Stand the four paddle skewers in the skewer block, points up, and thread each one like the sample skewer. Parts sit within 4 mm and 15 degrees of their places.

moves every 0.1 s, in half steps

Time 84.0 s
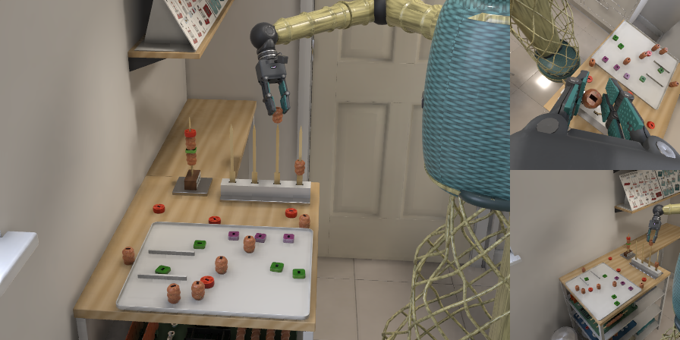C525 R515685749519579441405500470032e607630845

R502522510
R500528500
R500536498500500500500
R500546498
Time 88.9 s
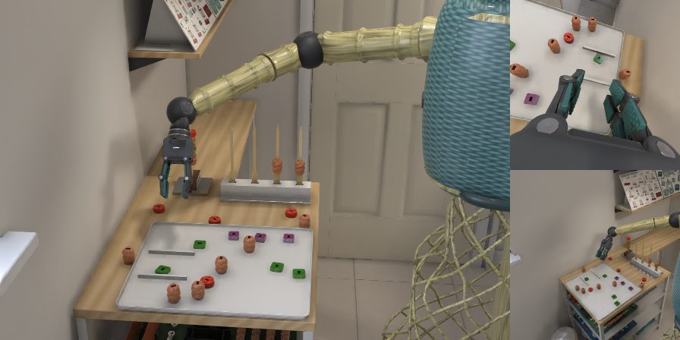C525 R439723679493579439401501513046e539651783

R423546428502516502500
R423546428500514502500
R423546428500514502500
R425544432500514502500
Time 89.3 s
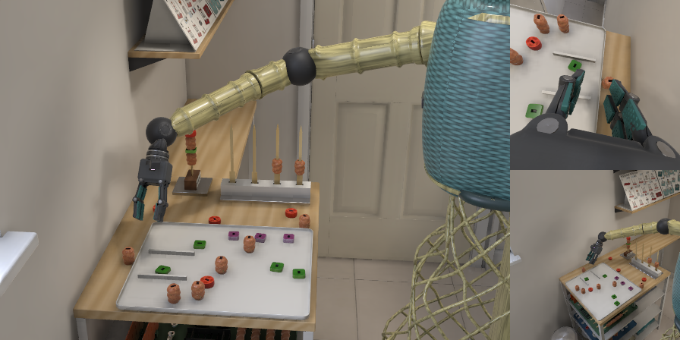C525 R423732664487579440403501522046e530658759

R430542435501514504500
R447534450503512504500
R464524466502508502500
R481512485
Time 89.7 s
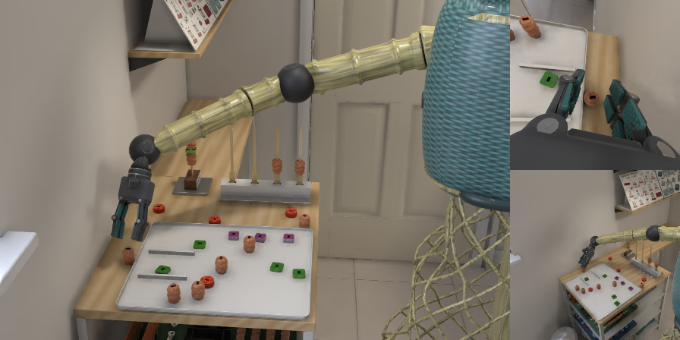C525 R411739653483579441404501529046e527662735

hold
R498500502500502502500
R500500500500502502500
hold
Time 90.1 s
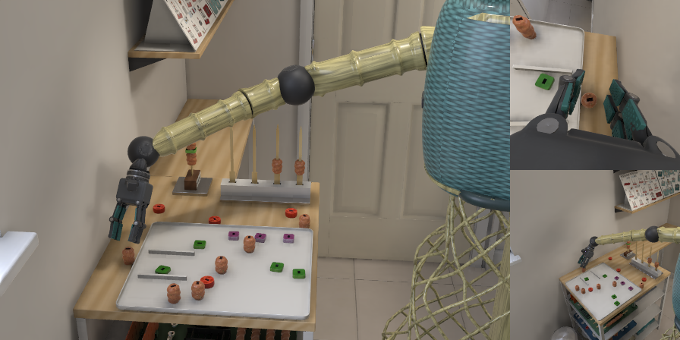C525 R411740653481579441405500531046e527662734

hold
R500524502e501518494
R498546502
R500552500
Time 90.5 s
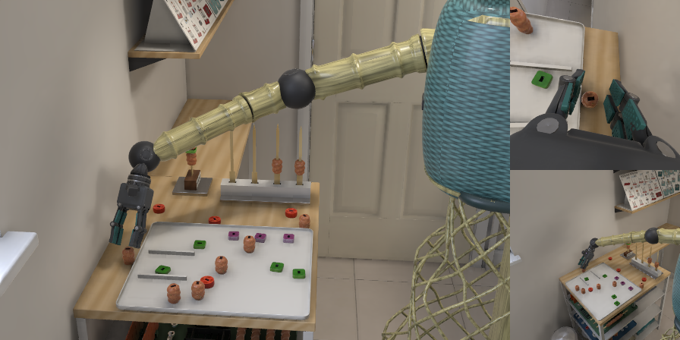C525 R411745653481579441405500530046e527666732

R500536500
R502522500
hold
hold
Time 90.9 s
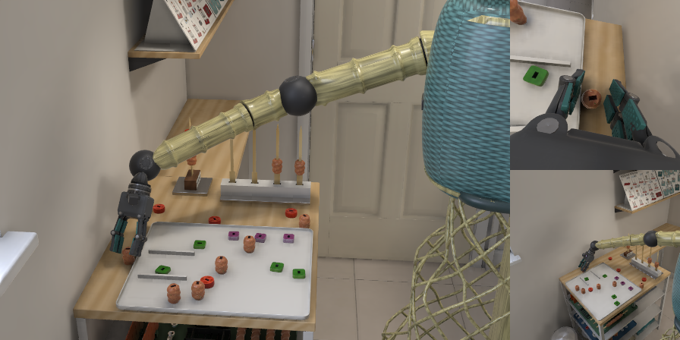C525 R410750653481579441405500530046e528669729

R500500500500500500477
hold
hold
hold
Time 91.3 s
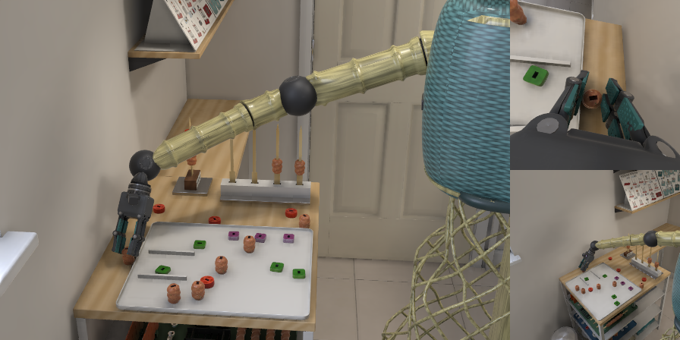C525 R410750653481579441405500530032e528669729

hold
hold
R508472509
R518442521
R534422543500502500500
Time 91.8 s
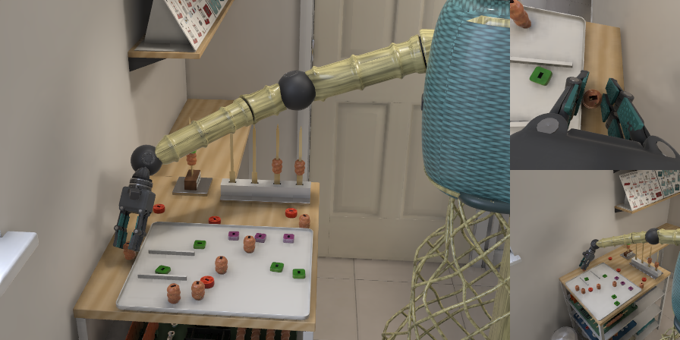C525 R412744655480579442405499531032e528665738

R550420556
R555420564500502498500
R557422563500502498500
R559426563500502498500
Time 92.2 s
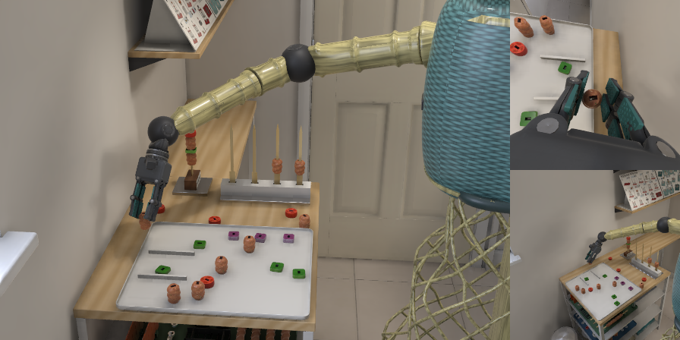C525 R423728667478579443406499534032e531653766

R560426565498502498500
R560428567498502498500
R560430569500502498500
R562434568500502498500
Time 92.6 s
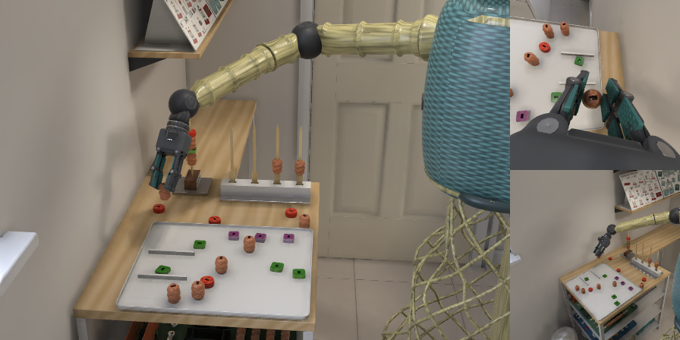C525 R436713682477579443407499537032e540641789

R563436570500502498500
R565440572500504498500
R565442574
R568446576500502498500
